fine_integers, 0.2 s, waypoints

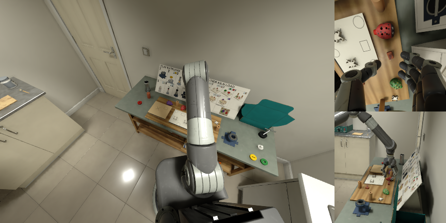R 647 -207 96, 0 0 -100, 63 -78 0, 49, tips 0 -37 176, 30 35 178, 0 35 178, -30 35 178. Base. Camera 13 144 906, 60 -10 -80, -17 -99 0
64742,-20667,9640,29604,10509,31,4854,0,-3671,17627,3034,3492,17813,0,3514,17818,-3034,3480,17821,0,0,0

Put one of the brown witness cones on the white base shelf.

64751,-20666,9627,28105,14040,30,4774,0,-3613,17624,3034,3465,17814,0,3490,17819,-3034,3453,17822,-2,0,3
